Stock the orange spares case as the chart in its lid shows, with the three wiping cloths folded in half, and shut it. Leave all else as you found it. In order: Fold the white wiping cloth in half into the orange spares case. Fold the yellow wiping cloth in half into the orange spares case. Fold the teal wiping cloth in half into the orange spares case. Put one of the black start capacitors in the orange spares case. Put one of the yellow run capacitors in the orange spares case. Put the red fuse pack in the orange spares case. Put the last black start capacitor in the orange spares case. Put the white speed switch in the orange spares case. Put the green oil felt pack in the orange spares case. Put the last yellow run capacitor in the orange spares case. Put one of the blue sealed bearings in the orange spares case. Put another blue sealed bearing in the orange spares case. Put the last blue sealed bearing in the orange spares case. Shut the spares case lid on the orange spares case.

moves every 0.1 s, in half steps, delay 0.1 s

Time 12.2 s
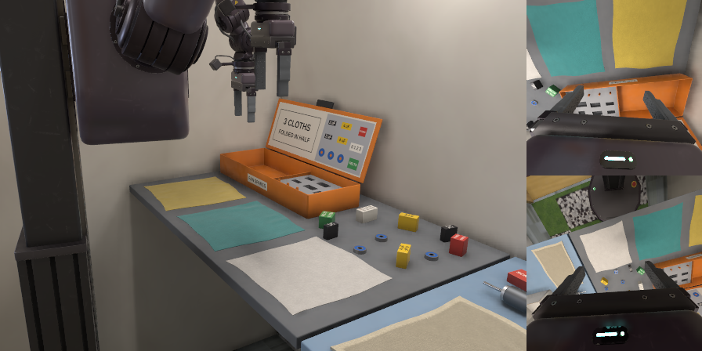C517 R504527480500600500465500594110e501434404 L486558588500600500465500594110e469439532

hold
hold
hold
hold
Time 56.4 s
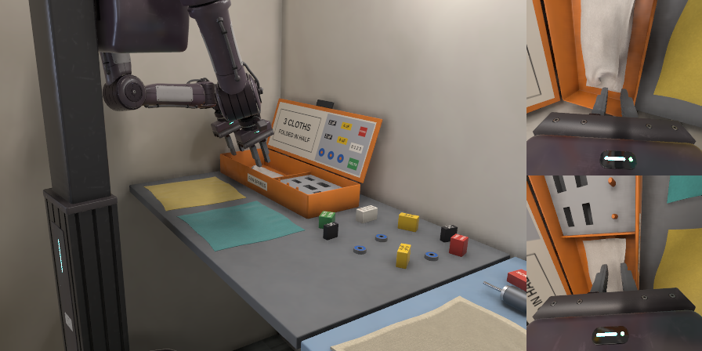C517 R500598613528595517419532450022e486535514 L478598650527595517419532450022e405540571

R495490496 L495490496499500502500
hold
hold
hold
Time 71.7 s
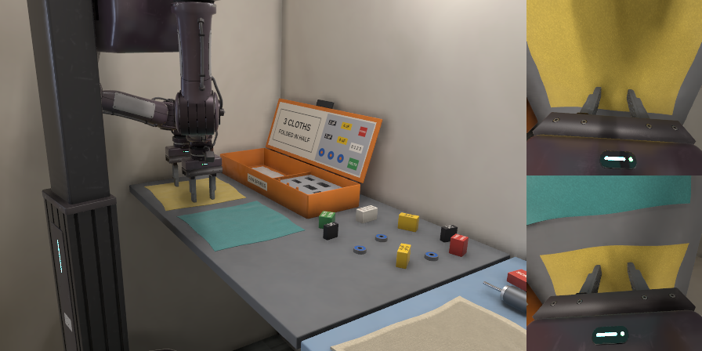C517 R455619583500600500412500453047e466541497 L436619620500600500411500454047e382537555

L497508497498500499509
hold
hold
hold
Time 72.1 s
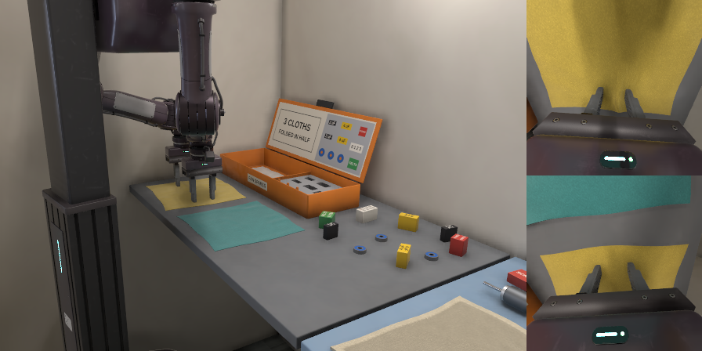C517 R455619583500600500412500453047e466541497 L436619620500600500411500454039e382537554

hold
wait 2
R498506499500500500495 L495508496500500500495
hold
hold
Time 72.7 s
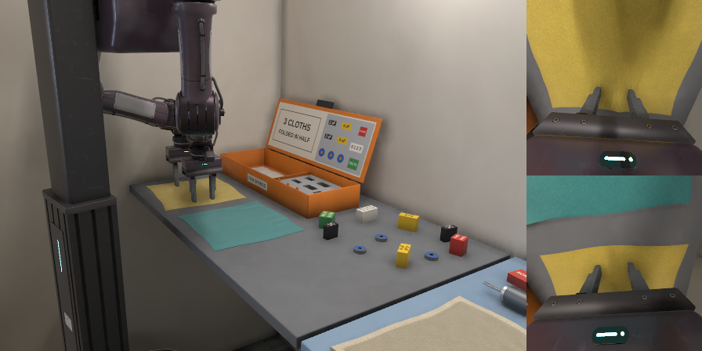C517 R455619583500600500412500453047e466541497 L436619621501600500411500454048e382537554

R498506499500500500495 L495510496
R500506497500500500495
R500506497500500500495 L498510499500500500495
R501508498500500500495 L498508499
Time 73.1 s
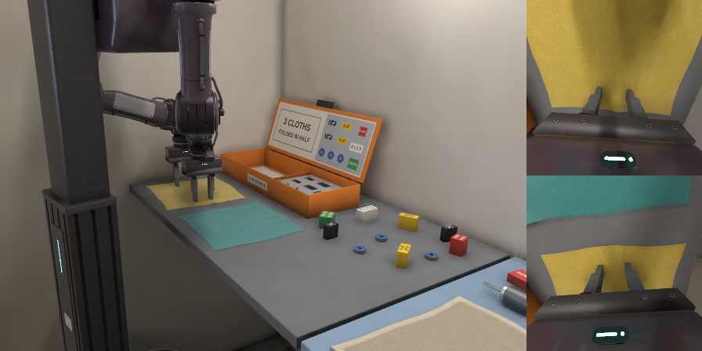C517 R455619583500600500412500453038e466541497 L436619620500600500411500454043e382537554

R501508498500500500495 L498508499500500500495
R501508498500500500495
R500508497500500500495 L498510499500500500495
R500506497500500500495
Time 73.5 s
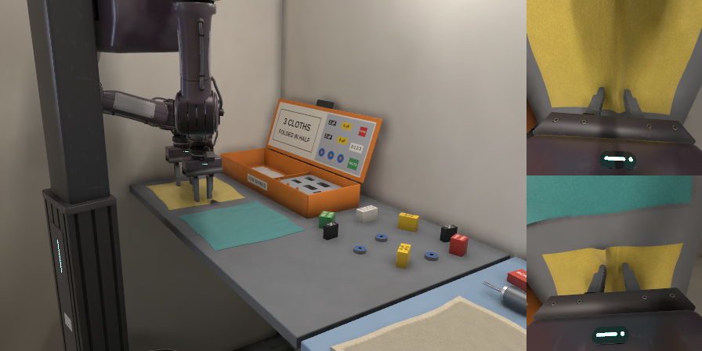C517 R455619583500600500412500453029e466541497 L436619620500600500411500454035e382537555

R500508497498500499495 L497508497500500500495
R500508497498500499495
L500508497500500500495
R500508497500500500495
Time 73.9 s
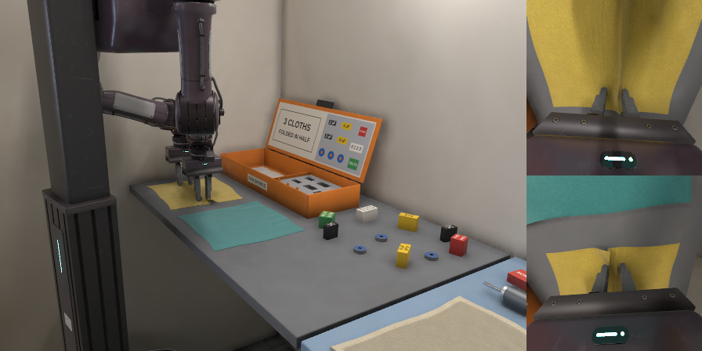C517 R455619583500600500412500453020e466541497 L436619621500600500411500454026e382537555

L500508497500500500495
R500508497500500500495
L497508497500500500495
R500508497500500500496
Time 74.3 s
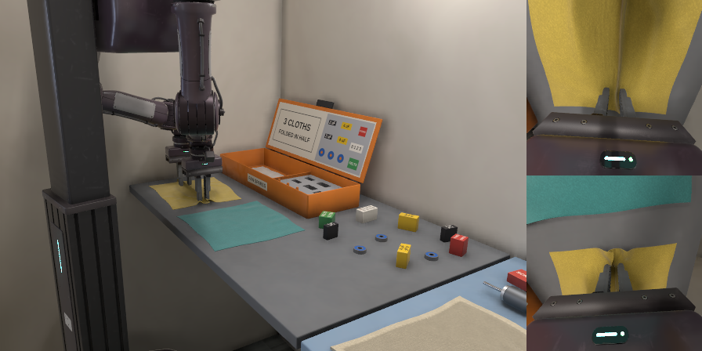C517 R455619583500600500412500453012e466541497 L436619621500600500411500454018e382537555

L497508497500500500496
R500508494500500500497
L500510497500500500497
R500510494
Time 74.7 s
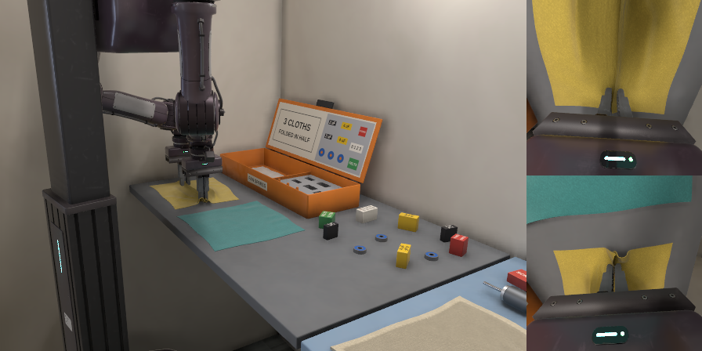C517 R455619583500600501412500453003e466541497 L436619620500600500411500454010e382537554

L501508498501500498497
R500510494498500499497
hold
hold
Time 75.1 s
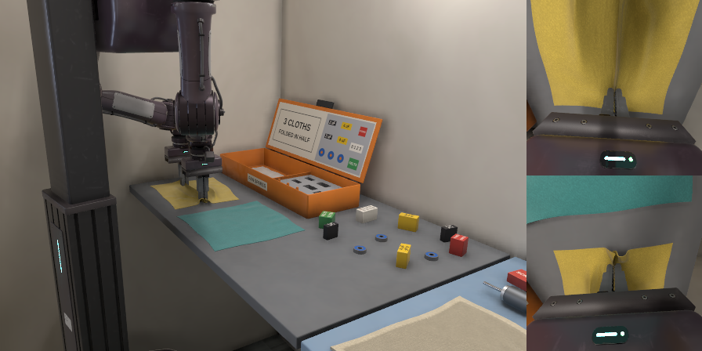C517 R455619583501600501412501453002e466541497 L435619620500600500412500453002e382537554

R500510494499500502504
L503508500500500500504
hold
hold
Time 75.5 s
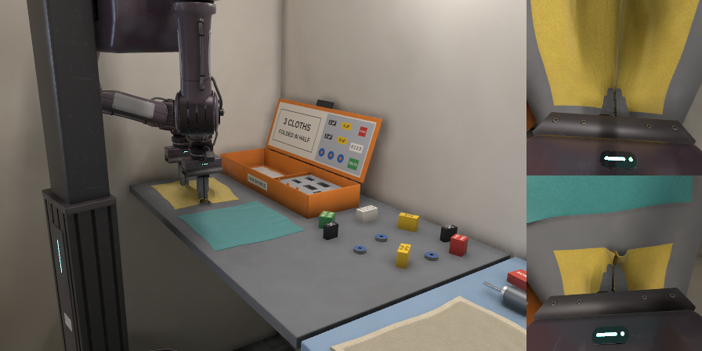C517 R455619583500600501412500453002e466541497 L435619620500600500412500453002e382537554

hold
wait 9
Re487500497
Re476500497
Re476500500
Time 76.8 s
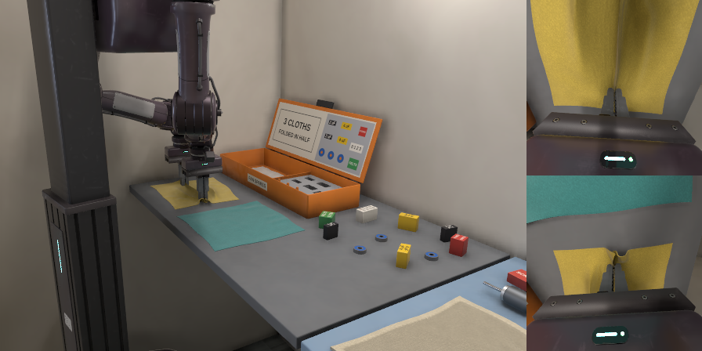C517 R455619583500600501412500453002e465541497 L435619620500600500412500453002e382537555

Re477498502
R501510496e478498504
R501508496e479498506 L503506500
R500496494e493500499 L503496500
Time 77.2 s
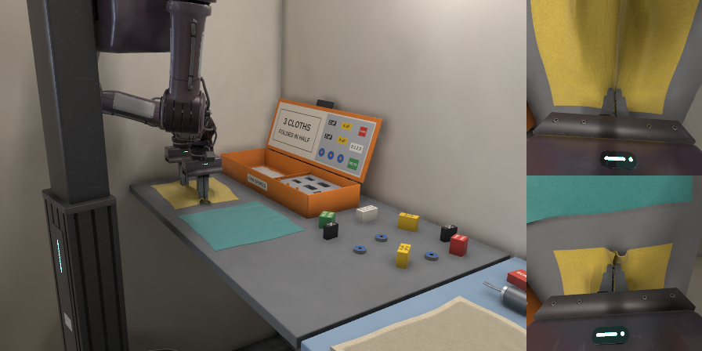C517 R455619583500600501412500453002e459541498 L435619620500600500412500453002e382537555

R500482494 L503482500
R501464496 L498464499
R503452497 L497452497
R500450497 L497450497
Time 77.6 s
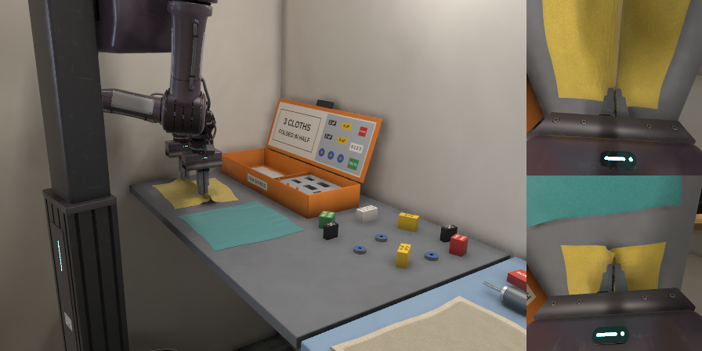C517 R455613583500600500412500453002e459541497 L436613621500600500411500453002e380537554

R500450497 L498450499
R500452497 L500450500
R501452498 L502452501
R501452498498500499500 L502454501501500498500
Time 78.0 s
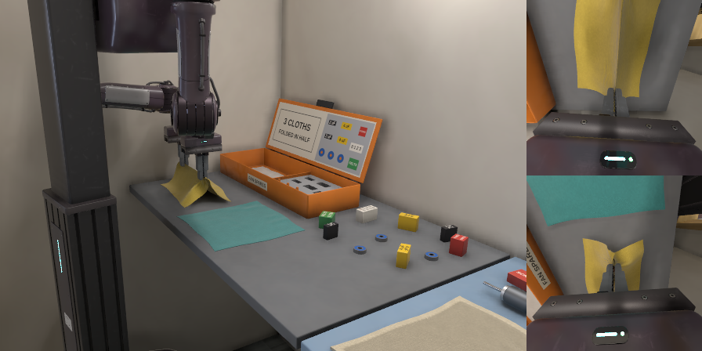C517 R455601583500600500412500453002e464541496 L436601620500600500411500454002e375536556

R503450500500500497500 L502452501
R507450501502500494500 L505450504501498496500
R513450506504500493500 L510450506504498493500
R519452509504500493500 L516450509505500491500
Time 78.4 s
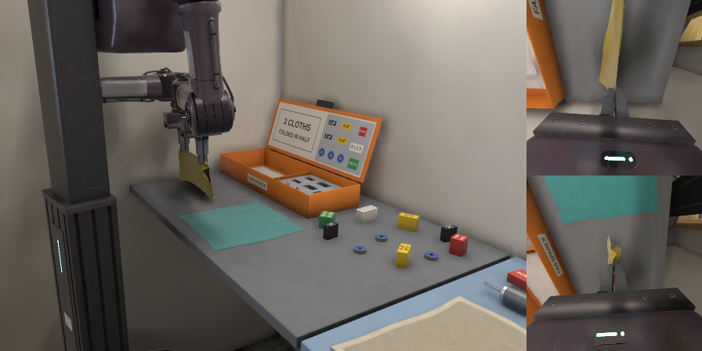C517 R456589584503600502412504453002e472541497 L437590621503600501412504453002e372536558

R522454511504500493500 L519452511504500493500
R525460514504498493500 L521460516504498493500
R528468517502498491500 L524466518507498492500
R531472519504500493500e535488530 L528470519507498492500
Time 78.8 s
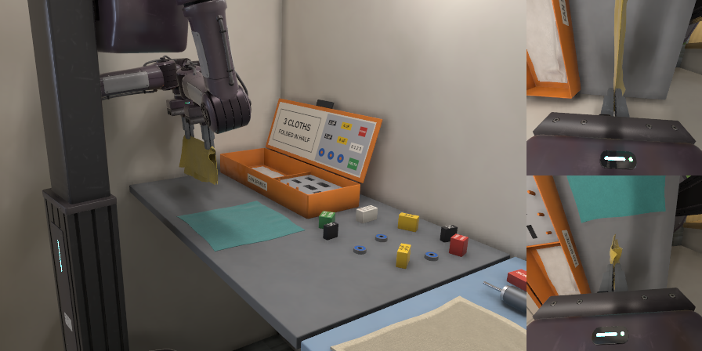C517 R462579587509599505413510452002e481540501 L441579624509599504413510452002e372537559

R536474523504500493500e530488529 L534474522504500493500
R541478526504498493500e524488524 L540478524504500493500
R547482528505498491500 L544480528507498492500
R549484529505500491500 L544484528507498492500
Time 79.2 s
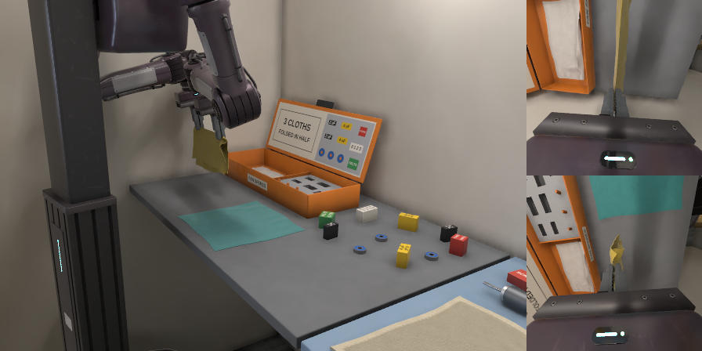C517 R470573593515599507414516452002e486538506 L449573630515599508414517452002e377539564

R547488528504498493500 L544486528504500493500
R546494527504498493500 L544492528504500493500
R544498528 L543496530505498494500
R544500528504500495500 L542498528504498495500
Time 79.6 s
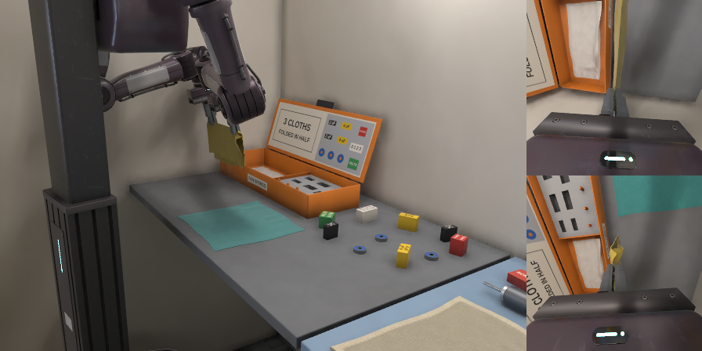C517 R481571600520597510415522452002e488536509 L460571637520597511415523452002e385541570

R543500527504498495500 L543500527502498494500
R546500527502498494500 L543500527502498494500
R546502527502498494500 L543500527504498495500
R544500528504500495500 L543500527504500495500
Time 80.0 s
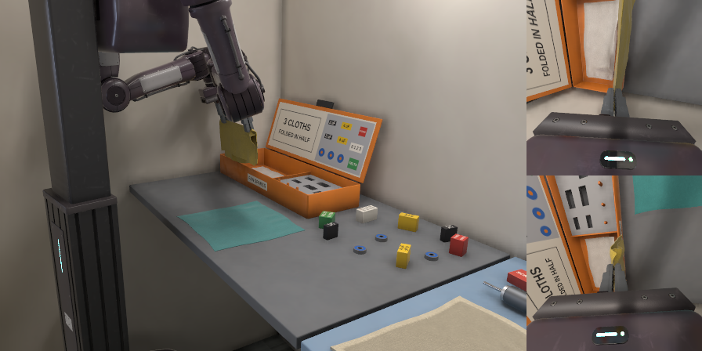C517 R491570606523597512417526451002e488535513 L470570643523596513417527451002e394541574

R546500527504500495500 L543500527504500495500
R546500527504498495500 L543500530504498495500
R543502527504498495500 L542500528504498495500
R543502527502500494500 L543500527504498495500
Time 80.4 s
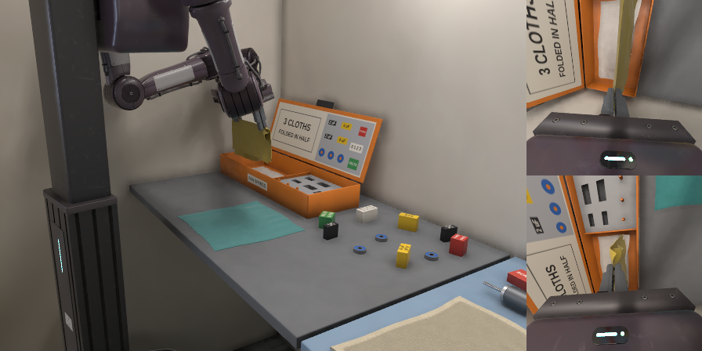C517 R501570613526596515418530451002e487534517 L480570650526595515418530451002e403541579

R546502527502500494500 L543500527504498495500
R547502528503498497500 L544502528
R549506529 L546506530501500498500
R549510529501500498500 L547508531501500498500
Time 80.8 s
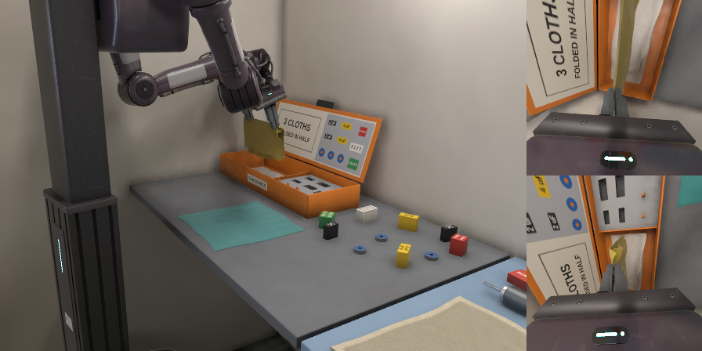C517 R513571621528595516419532451002e487531524 L491571658528594517419533451002e414538585

R547512528 L544512528
R540516521503500497500 L536514523503498497500
R531518516 L528518517
R523528510 L522528511
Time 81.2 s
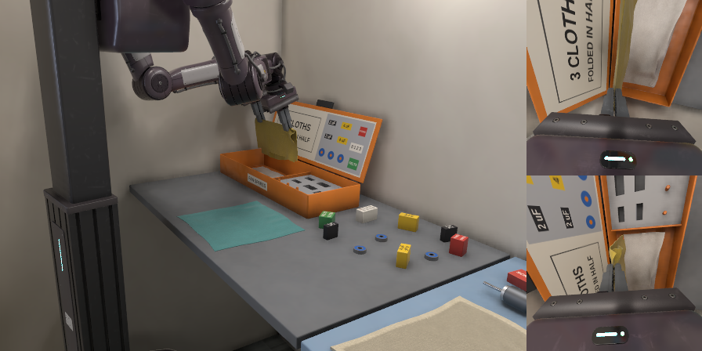C517 R521574626529594517419534451002e487529528 L499573663530594517420534451002e420535588

R518538507 L518536510
R513544506e508490512 L513542506
R510544504e512490508 L507542504
R506538500500498500500e509494505 L503536500
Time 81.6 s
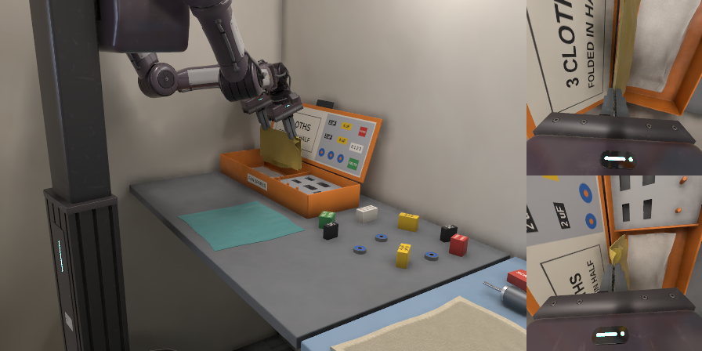C517 R525582629529594517420534451002e487527531 L503581665530594518420534451002e424533590

R501528496 L501526498
R501514496
L498502499
R500502497
